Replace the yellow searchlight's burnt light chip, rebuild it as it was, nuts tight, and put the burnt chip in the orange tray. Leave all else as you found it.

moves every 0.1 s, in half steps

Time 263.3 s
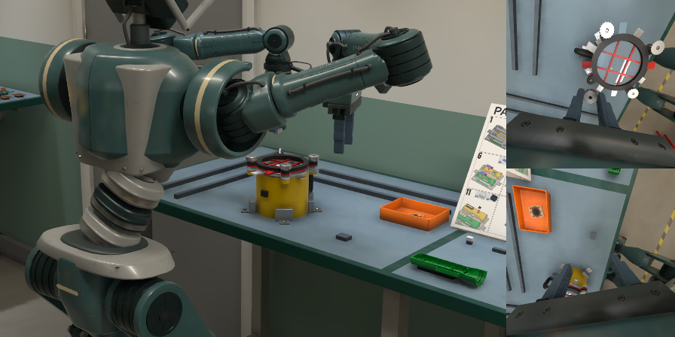C516 R546609688500600500468500405070e562549614 L514613750500600499437500423024e442570770

hold
hold
L507510496
L514522491
L512530493
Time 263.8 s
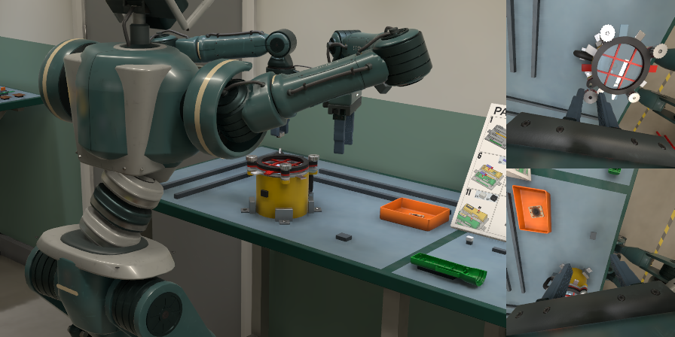C516 R547609688500600500468500405070e562549614 L516616749500600499437499423024e444571770

L506530498
L502526499
L499522498
L500512500
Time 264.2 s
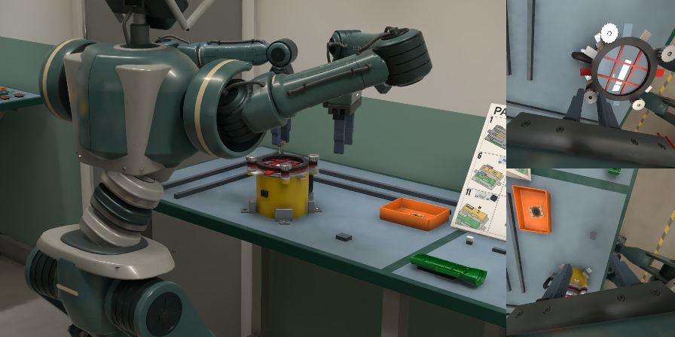C516 R547609688500600500468500405070e562549614 L516622749500600500437500422024e444574770

hold
L500500500
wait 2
L500504500
L500508500
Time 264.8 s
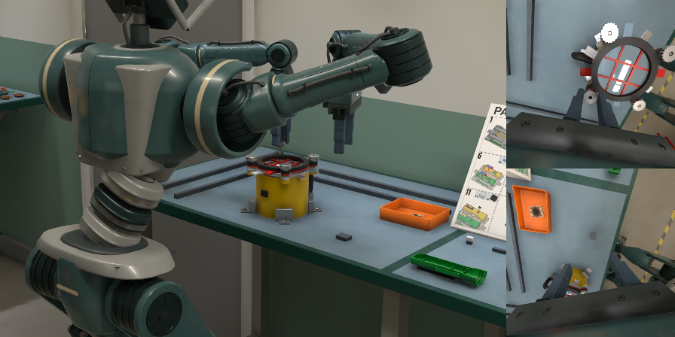C516 R547609688500600500468500405070e562549614 L516622749500600500437500422024e444574770

L500510500
L500510500
L500510500
L500510500
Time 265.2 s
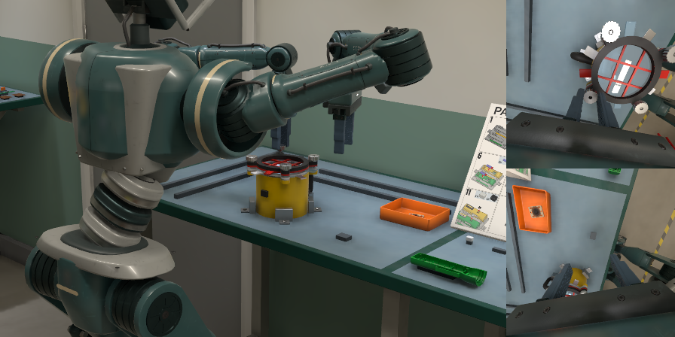C516 R547609688500600500468500405070e562549614 L516624749500600499437500422024e444575770

hold
hold
L500502500500548500507
L500500500500596500500
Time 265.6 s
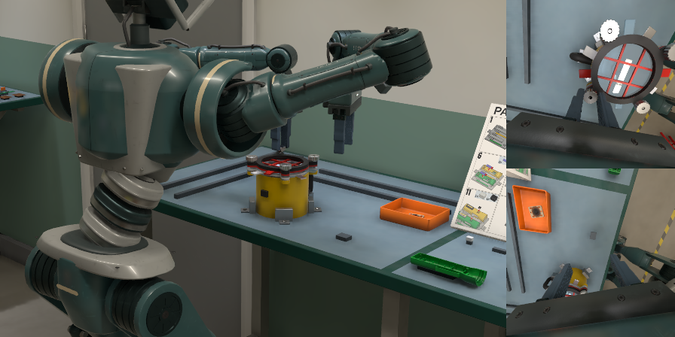C516 R547609688500600500468500405070e562549614 L516625749500600500428500430025e444576770

L501500502501618502500e499496498
L501500502501618502500
L501500502500618500500
L500500500498620501500e501500502
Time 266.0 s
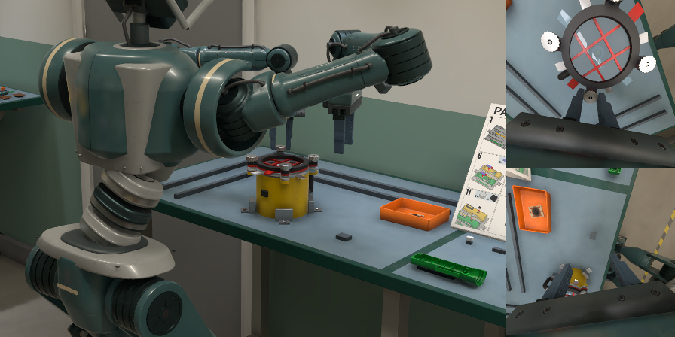C516 R547609688500600500468500405070e562548614 L516625749500600500400500498025e444576770

L501500502500620503500
L501500502501620502500
R500500500 L501500502500618500500e501498502
L501500502500618500500
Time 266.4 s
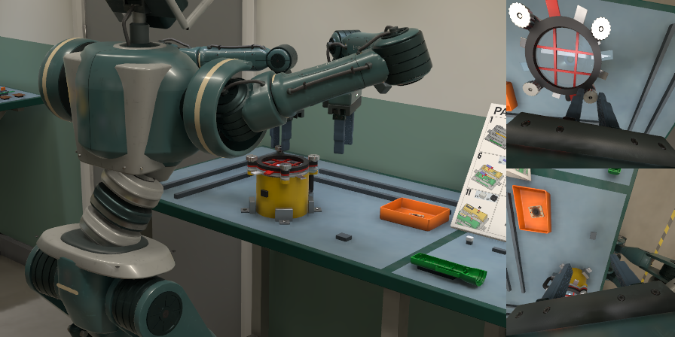C516 R547609688500600500468500405070e562548614 L516625749500600500441500581025e444576770

L503500500500620500500
L503500500500620500500e503498500
L503500500498620501500
L502500499500618500500
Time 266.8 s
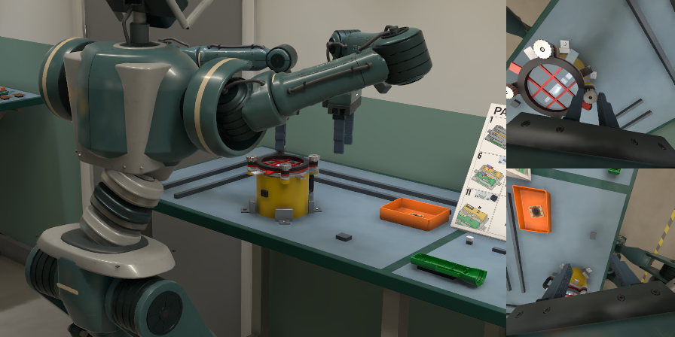C516 R546609688500600500468500405070e562548614 L516625749500600500524500597025e444575770

L502500499500618500500e503496500
L503500497500618500500
L502500496500620500500
L502500496498622501500
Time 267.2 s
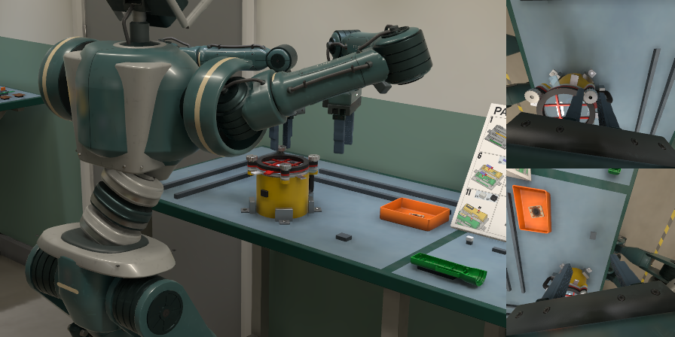C516 R546609688500600500468500405070e562548614 L517625749500600500589500546025e444575770

L502500496498620501500e503498500
L502500496498620501500
L499500496500620500500
L499500496500620500500
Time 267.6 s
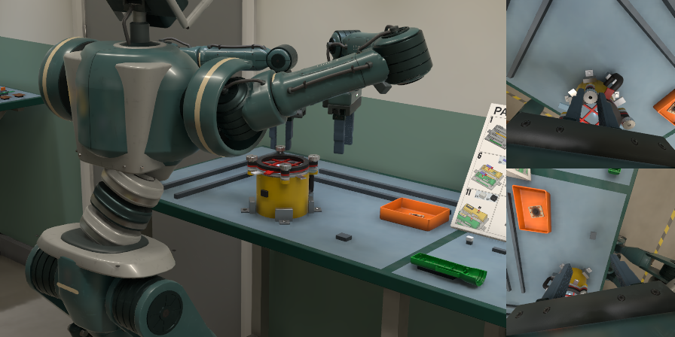C516 R547609688500600500468500405070e562548614 L517625749500600500593500462025e444575770

L499500496500620503500e503496500
L500500497500620503500
L500500497500620503500
L499500498498612501500
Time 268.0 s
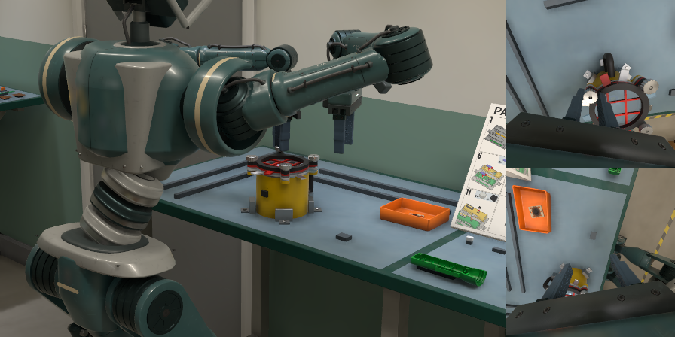C516 R547609688500600500468500405070e562548614 L517625749500600500541500409025e444575770

L499500498498572501500
hold
L499500498500504500500
hold
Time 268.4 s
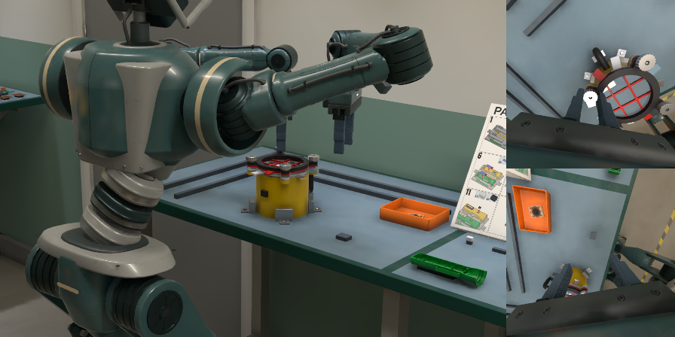C516 R547609688500600500468500405070e562548614 L517625749500600500500500400025e444576770

hold
Re499500498 L500500500500450500510e500494500
L500500500500400500507
L500500500500376500500
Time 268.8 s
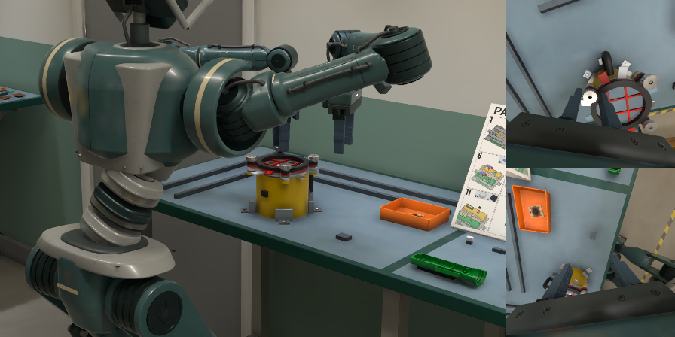C516 R546609688500600500468500405070e562548614 L517625749500600500544500410032e444575770

L500500500502376499500e498500501
R500500500 L500500500502376499500
Re498500501 L500500500500376497500e498496501
L500500500499376498500
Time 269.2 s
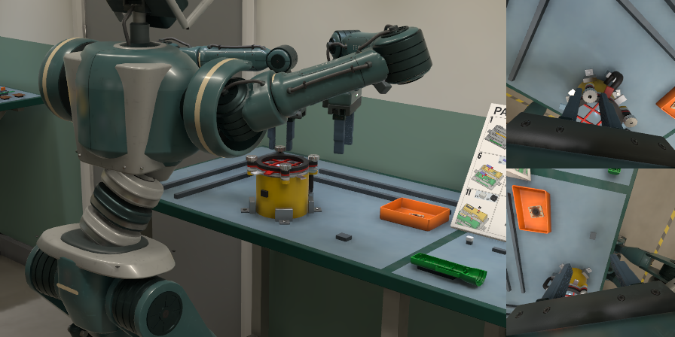C516 R546609688500600500468500405070e562548614 L517625749500600500595500468032e444575770

L500500503500376500500
L500500500500376500500e503500497
L500500500502376499500
L500498500502376499500
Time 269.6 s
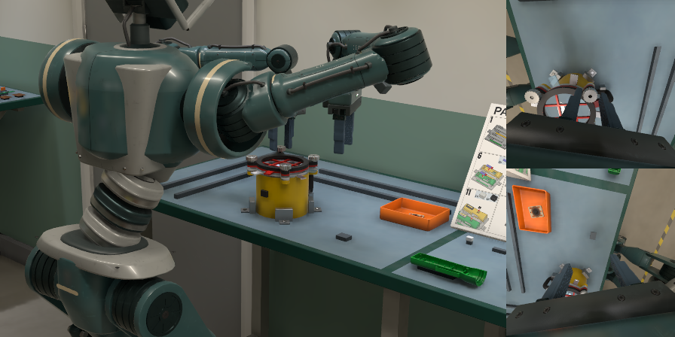C516 R547609688500600500468500405070e562548614 L517625749500600501578500563032e444575770

L500500500500376500500e497498500
L500502500499376498500
L500500500502376499500
L500500500502376499500e502502499
